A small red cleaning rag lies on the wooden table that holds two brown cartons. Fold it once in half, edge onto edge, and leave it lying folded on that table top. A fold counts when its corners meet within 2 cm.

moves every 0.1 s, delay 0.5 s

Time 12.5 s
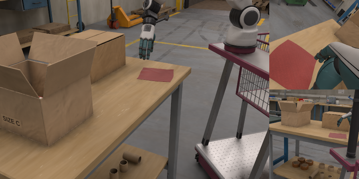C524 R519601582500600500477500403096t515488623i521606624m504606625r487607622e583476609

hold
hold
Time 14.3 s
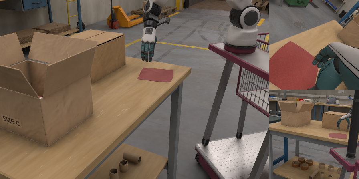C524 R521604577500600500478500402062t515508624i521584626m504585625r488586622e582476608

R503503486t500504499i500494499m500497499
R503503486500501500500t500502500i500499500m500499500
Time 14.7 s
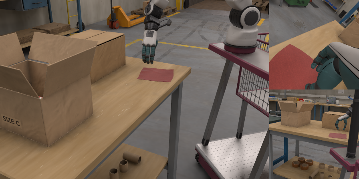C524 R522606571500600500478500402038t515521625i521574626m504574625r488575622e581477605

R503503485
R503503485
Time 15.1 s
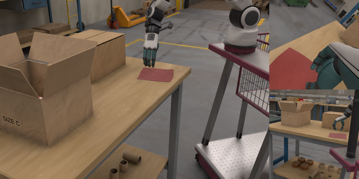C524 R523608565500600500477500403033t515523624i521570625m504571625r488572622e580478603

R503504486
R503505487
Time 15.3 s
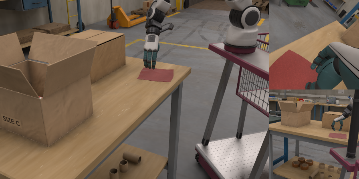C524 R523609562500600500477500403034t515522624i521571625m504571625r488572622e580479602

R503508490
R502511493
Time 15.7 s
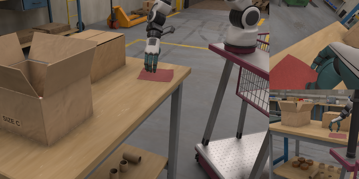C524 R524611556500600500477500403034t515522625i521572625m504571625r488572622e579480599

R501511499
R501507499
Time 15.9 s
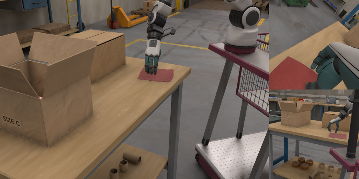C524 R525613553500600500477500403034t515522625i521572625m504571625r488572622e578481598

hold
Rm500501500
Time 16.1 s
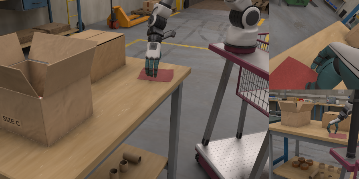C524 R525615552500600500477500403034t515522625i521572625m504571625r488572622e576483597

hold
Rt500506500i500496501m500496501r500495500
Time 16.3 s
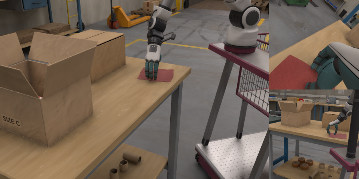C524 R525618552500600500477500403034t515522625i521572625m504571625r488572622e574485597

Ri500496500m500496500
Ri500495500m500495500r500495500
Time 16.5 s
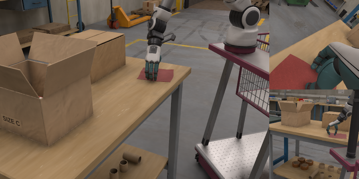C524 R525619552500600500477500403034t515522624i521571625m504571625r488572622e574485596

Rt500505500i500494500m500495500r500494500
Rt500505500i500495500m500495500
Rt500505500i500495500m500495500r500494500
Rt500506500i500494500m500495500r500494500
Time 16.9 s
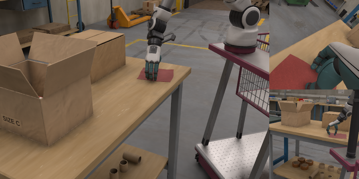C524 R525619551500600500477500403032t515523625i521570626m504569625r488570622e574485596

Rt500501500i500494500m500495500r500494500
Ri500494500m500495500r500494500
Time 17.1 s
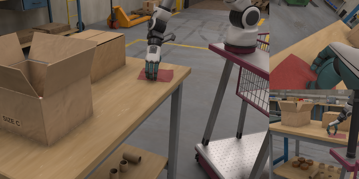C524 R525619551500600500477500403027t515526625i521567625m504566625r488567622e574485596

Ri500494500m500495500r500494500
Ri500494500m500495500r500494500
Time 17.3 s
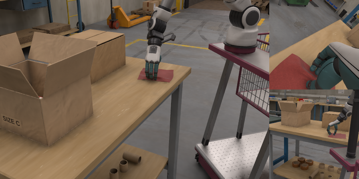C524 R525619551500600500477500403022t515527625i521564626m504563625r488563622e574485596

Ri500494500m500495500r500494500
Ri500493499m500495500r500494500
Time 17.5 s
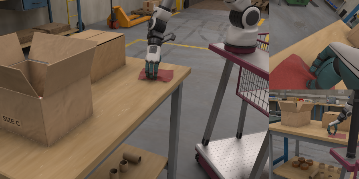C524 R525619552500600500477500403017t515528625i521561626m504560625r488559622e574485596

Ri500493498m500495500
Rm500495500
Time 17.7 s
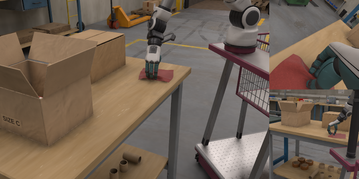C524 R525619551500600500477500403015t515528625i521558626m504557625r488556622e574485596

Rt500507499m500500499
Rt501514497i500496499m500499499
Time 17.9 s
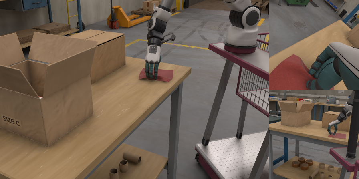C524 R525619551500600500477500403012t515528625i521554626m504554625r488552622e574485596

Rt502520494i499493497m500498498
R501501500t502518494i499492497
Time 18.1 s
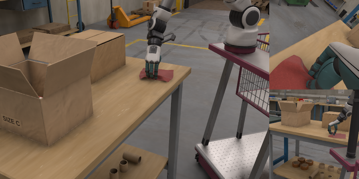C524 R525619551500600500477500403008t515528625i521550626m504551625r487549622e574485596

R502495501498500501500t502517495m500497499
R502487504495500501500
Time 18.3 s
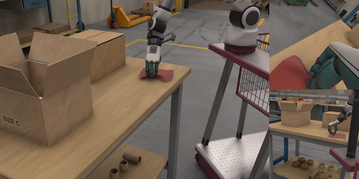C524 R525619552500600500477500403004t515528625i521547624m504548625r488547622e574485596

R504481509491500502500t502517495i498490496m500496499
R506480513488500503500
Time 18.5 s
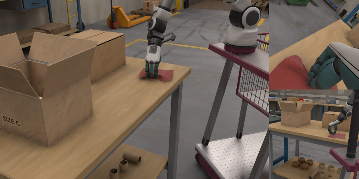C524 R525619552500600500477500403000t515533624i521547624m504548624r488547622e574485596

R507483515486500504500
R508486516484500504500t503517494
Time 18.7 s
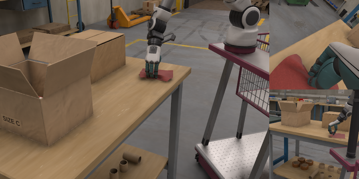C524 R525619552500600500477500403000t515534624i521547625m504547624r488547622e574485596

R507493515484500503500i501488495
R507499514484500504500
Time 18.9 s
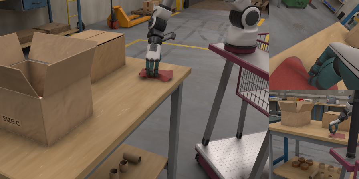C524 R525616553499600496477495403000t514535624i521547625m504547624r488547622e574484598

R507502513484500504500
R507503513484500504500t503517494i497490496m501495498
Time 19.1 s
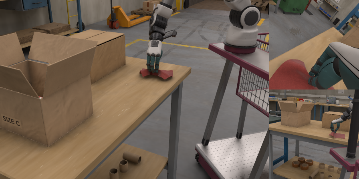C524 R526612555497599486477486404000t513536624i519548625m503547625r488547622e575482603

R506506513484500504500
R506510513484500504500
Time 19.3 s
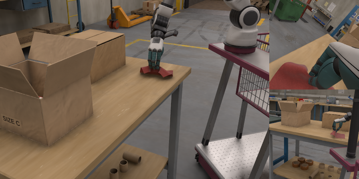C524 R528609558494597475478474406000t513536624i519548625m503547625r488547622e575482608

R505513509486500503500
R503513504490500502500
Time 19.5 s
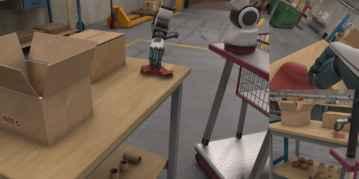C524 R529610561491593464479462410000t514536624i523546624m503547625r488547622e572484613

R502508501494500501500
hold
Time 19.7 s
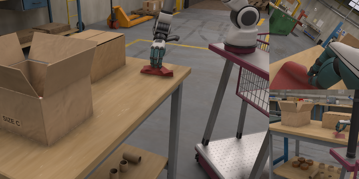C524 R530610563489587453480452415000t513536624i521546624m503547625r488547622e568487618

hold
R501499499
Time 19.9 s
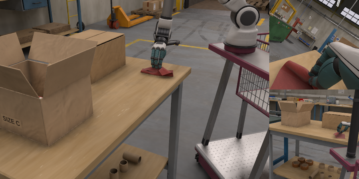C524 R531613566486581443481442421000t512536624i519547624m504547625r488547622e563493623

hold
hold
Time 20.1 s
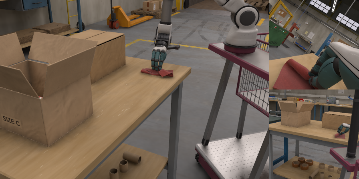C524 R531616566485577438482436425000t512536624i519547624m504547625r488547622e558500627

R500496501500495499500
R498494502500491497500
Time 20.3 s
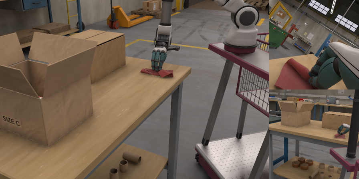C524 R531616566485576437482436426000t512536624i519547624m504547625r488547622e557501628

R497493502499489496500
R498492501499488496500
R497494502500487497500
R497495502500487497500
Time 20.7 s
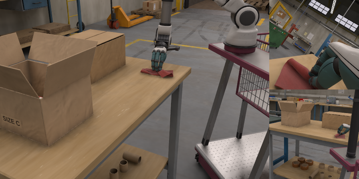C524 R531616566485577437482436426000t512536624i519547624m504547625r488547622e557501628

R497497503500487496500
R498497503500487497500
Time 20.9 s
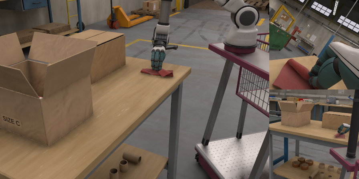C524 R531615567491577437485436425000t512536624i519547624m504547625r488547622e557501628

R498497502500487497500
R498497501500488498500
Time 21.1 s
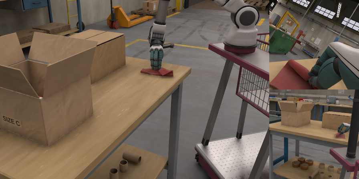C524 R530614567499576435490436424000t512536624i519547624m504547625r488547622e557501627

R499498501500493499500
hold
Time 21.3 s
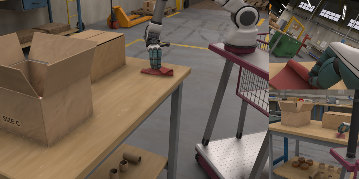C524 R530613568507576436496436423000t512536624i519547624m504547625r488547622e556503627

hold
hold
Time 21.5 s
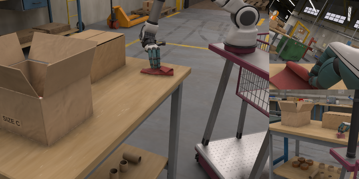C524 R529612569515576437502436423000t512536624i519546624m504547625r488547622e555504626

R501501498500504502500
R501503497500509505500
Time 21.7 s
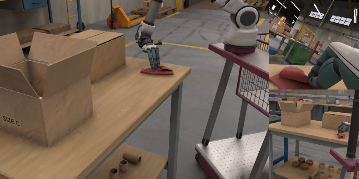C524 R529612569522576439508436424000t512536624i519546624m504547625r488547622e553506625

R502504497500511506500
R502504497500512506500
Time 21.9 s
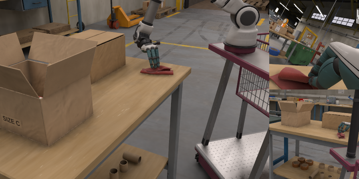C524 R529612569524576439509436424000t512536624i519546624m504547625r488547622e553507624

R502505497500512506500
R502504497500510506500
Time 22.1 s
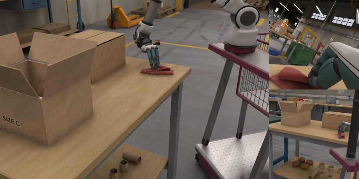C524 R529612569524576439509436424000t512536624i519546624m504547625r488547622e553507624

R502502498500506504500
hold
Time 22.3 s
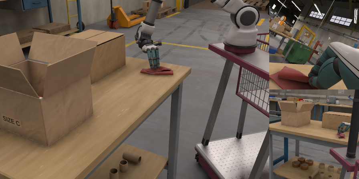C524 R528613569517576438506436423000t512536624i519546624m504547625r488547622e554506625

hold
R501497500501500500500
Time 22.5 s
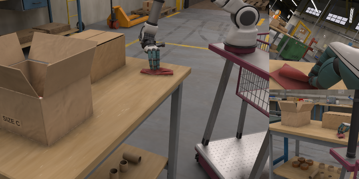C524 R528614568509577436502436423000t512536624i519546624m504547625r488547622e555505627

R501495500502501500500t504508498i501500500m500504500r499508501
R502492500507502499500t503491501i502521504m500519502r499522501
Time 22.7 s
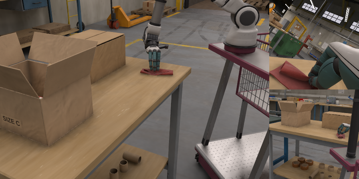C524 R528616568501577436499436423000t512536624i519547624m504547625r488547622e555504628

R502490500512504499500t503479501i502532502m500528501r498533501
R502488499516504499500t503476500i501531500m501523500r500523500
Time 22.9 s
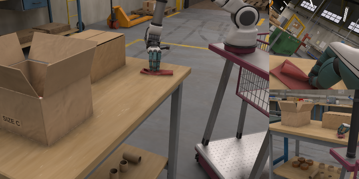C524 R528616568498577436498436423000t512536624i519547624m504547625r488547622e555504628

R502488498518504499500t500484500i500519498r502510498
R501488497519505499500i500508498m500509499r502505498
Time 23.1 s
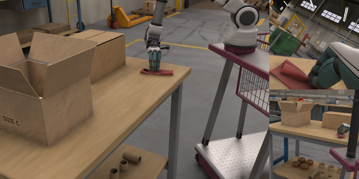C524 R528616568498577436498436423000t512536624i519547624m504547625r488547622e555504628

R501489498519505498500
R501490498519505497500
